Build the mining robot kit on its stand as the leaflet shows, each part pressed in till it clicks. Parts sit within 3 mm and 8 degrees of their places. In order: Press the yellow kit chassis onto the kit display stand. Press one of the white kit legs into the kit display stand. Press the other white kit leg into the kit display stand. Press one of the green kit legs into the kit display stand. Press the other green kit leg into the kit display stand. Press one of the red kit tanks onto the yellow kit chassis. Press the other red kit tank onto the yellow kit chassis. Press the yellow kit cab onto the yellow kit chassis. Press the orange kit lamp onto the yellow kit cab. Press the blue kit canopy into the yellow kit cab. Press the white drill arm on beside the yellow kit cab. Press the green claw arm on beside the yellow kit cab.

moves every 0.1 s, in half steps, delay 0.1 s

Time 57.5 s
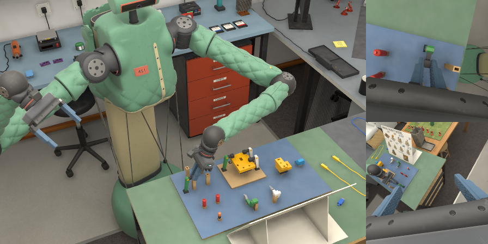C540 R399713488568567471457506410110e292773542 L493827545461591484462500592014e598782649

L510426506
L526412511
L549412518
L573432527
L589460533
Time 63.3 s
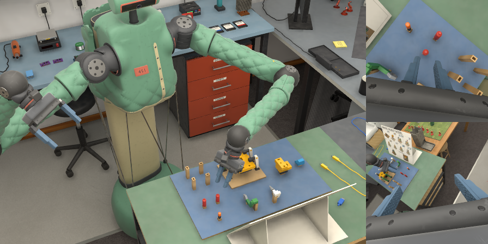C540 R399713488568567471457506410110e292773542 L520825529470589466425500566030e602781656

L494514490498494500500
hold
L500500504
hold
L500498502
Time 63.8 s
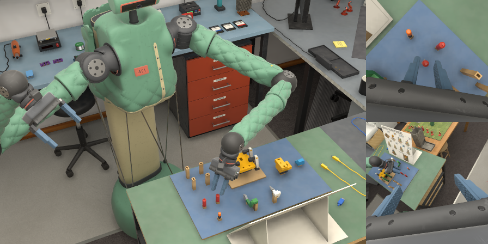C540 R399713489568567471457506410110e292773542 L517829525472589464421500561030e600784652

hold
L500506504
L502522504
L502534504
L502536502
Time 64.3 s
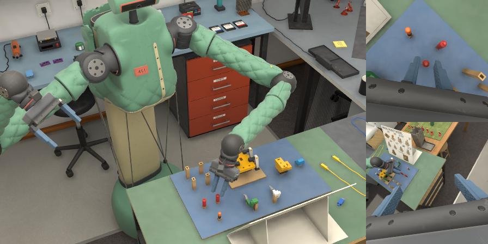C540 R399713488568567471457506410110e292773542 L517832525472589464421500561030e600785653

L500528504
hold
hold
L500496502
L500496502500500500470
hold
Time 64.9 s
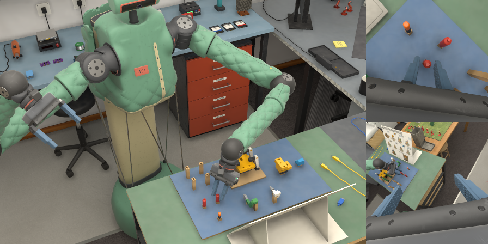C540 R399713488568567471457506410110e292773542 L518837525472589464421500561030e599788653

hold
hold
hold
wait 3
L500484502
L502470504
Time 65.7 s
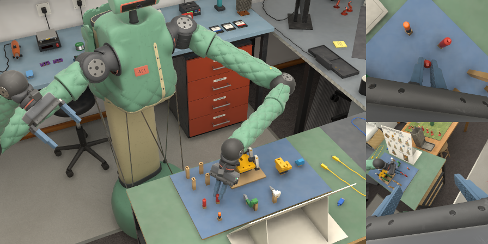C540 R399713488568567471457506410110e292773542 L518837525472589464421500561015e599788653

L515456515e510476504
L529450531
L550442548
L562446564
L571452569
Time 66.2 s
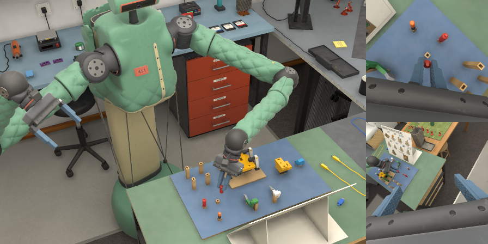C540 R399713488568567471457506410110e292773542 L523827531473589464421501561015e604782660

L575458573
L573464573
L575468573e527474585
L573478571
L568488566
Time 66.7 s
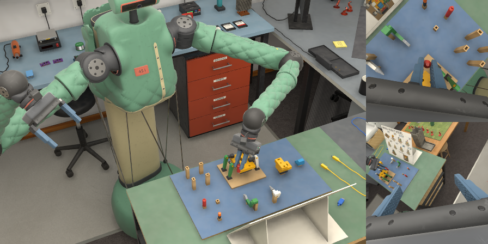C540 R399713489568567471457506410110e292774542 L542817549472589464421500561015e612775683

L550502550
L527510529
L513510514
hold
hold
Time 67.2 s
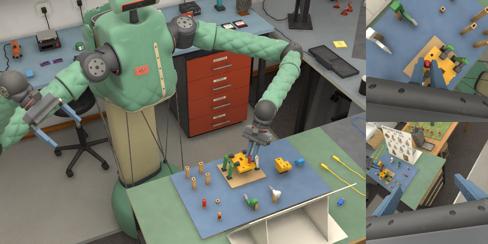C540 R399713489568567471457506410110e292774542 L553817560472589464421500561015e615773697

hold
hold
hold
L500500502
L500504502
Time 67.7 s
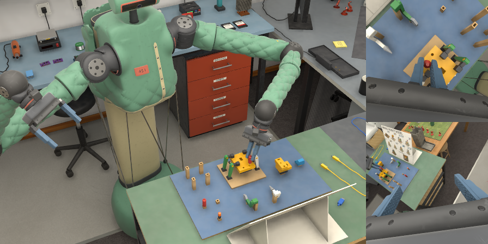C540 R399713489568567471457506410110e292774542 L553817560472589464421500561015e615773698

L498510502
L500516504
L500518504
L500516504
L500508502
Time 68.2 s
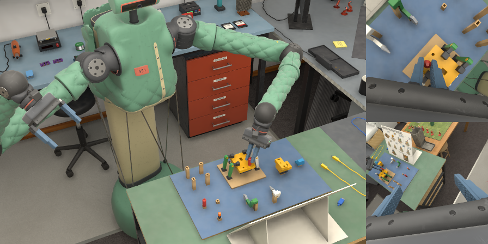C540 R399713488568567471457506410110e292774542 L553821560472589464421500561015e614775698

hold
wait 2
L500506502
L500510502
L500516502
L500520502
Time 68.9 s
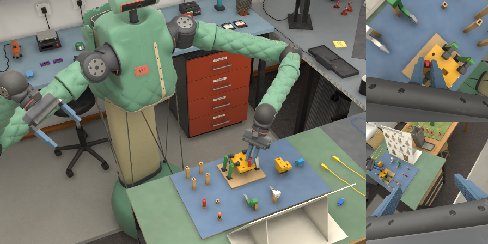C540 R399713489568567471457506410110e292774542 L553822560472589463421500561015e614775698

L500520502
hold
L500512502
L500504502
L500500502
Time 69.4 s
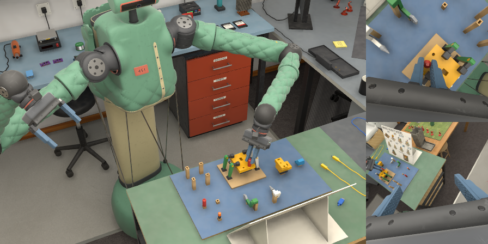C540 R399713489568567471457506410110e292774542 L553822560472589463421500561015e614776698

L500496502
hold
hold
hold
hold
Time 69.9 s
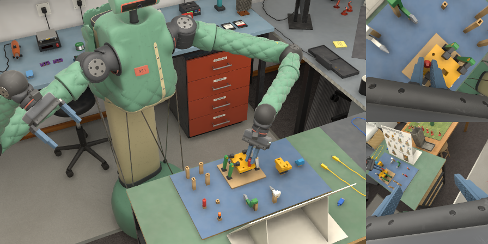C540 R399713488568567471457506410110e292774542 L553822560472589464421500561015e614775698

L500494504500498500515
hold
hold
hold
L500496502
L502482502
